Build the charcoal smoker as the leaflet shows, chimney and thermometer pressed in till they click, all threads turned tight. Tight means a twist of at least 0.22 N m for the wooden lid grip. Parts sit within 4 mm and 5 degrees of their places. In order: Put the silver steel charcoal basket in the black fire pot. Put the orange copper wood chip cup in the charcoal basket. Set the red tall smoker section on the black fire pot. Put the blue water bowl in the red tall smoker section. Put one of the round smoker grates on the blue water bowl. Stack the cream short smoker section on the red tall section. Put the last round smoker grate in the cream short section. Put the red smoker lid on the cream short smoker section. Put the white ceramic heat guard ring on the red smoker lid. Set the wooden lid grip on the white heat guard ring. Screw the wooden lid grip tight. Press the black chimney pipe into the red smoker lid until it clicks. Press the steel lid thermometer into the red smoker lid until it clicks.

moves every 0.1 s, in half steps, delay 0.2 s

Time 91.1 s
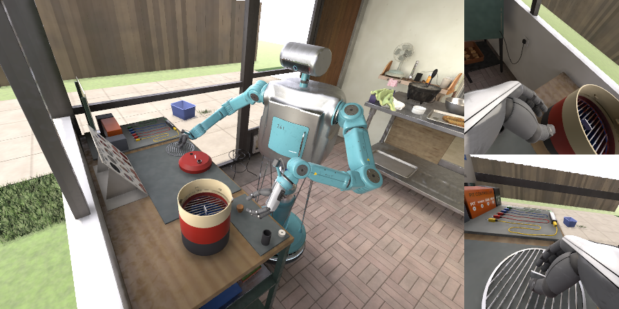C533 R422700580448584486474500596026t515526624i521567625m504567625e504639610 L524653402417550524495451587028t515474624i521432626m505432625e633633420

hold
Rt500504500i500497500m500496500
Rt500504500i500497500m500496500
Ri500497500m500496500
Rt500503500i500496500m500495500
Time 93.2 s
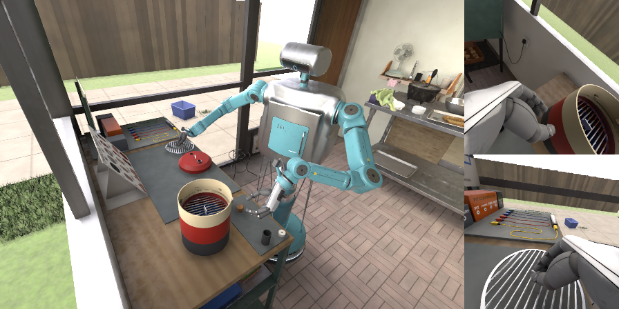C533 R422693579448584484471500596000t515539624i520553625m505552626e503635612 L524653402417551524495451587028t515474624i521432626m505432625e633633420

R506420422500472500500e474468499
R508426416500472500500e468472490
R509428410500470500500e465472484
R511434408500470500500e459468480
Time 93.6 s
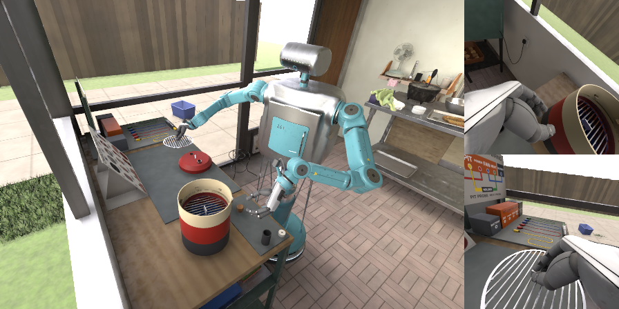C533 R423676566452584475453500588000t515539624i520553625m504552625e499627615 L524653402417550524495451587028t515474624i521432626m505432625e633633420

R513438407498470500500e455460476
R515442403498470500500
R515446407498472500500
R516454419500476500500
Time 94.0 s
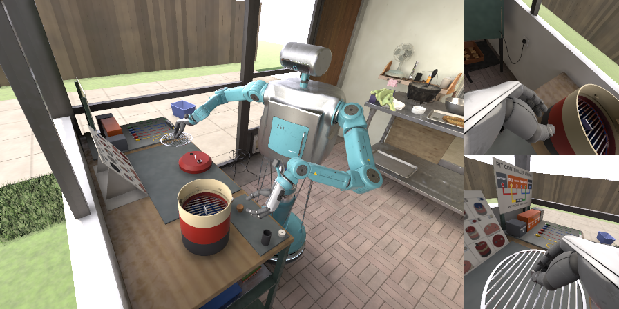C533 R426662546459584465435500576000t515539624i520553625m504552625e491620610 L524653402417551524495451587028t515474624i521432626m505432625e633633420

R516458427500478500500e472488466
R516458421500476500500e484544457
R521456407498472500500e485566441
R523452399498470500500
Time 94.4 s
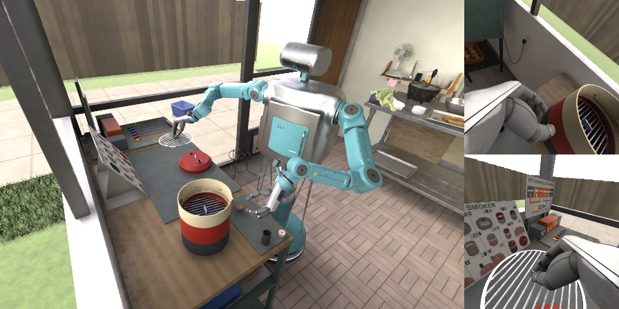C533 R429652528465584458423499563000t515539624i520553625m504552625e482612603 L524653402417551524495451587028t515474624i521432626m505432625e633633420

R527450397498470500500
R529452397498470500500
R529456397498470500500
R531460397498470500500
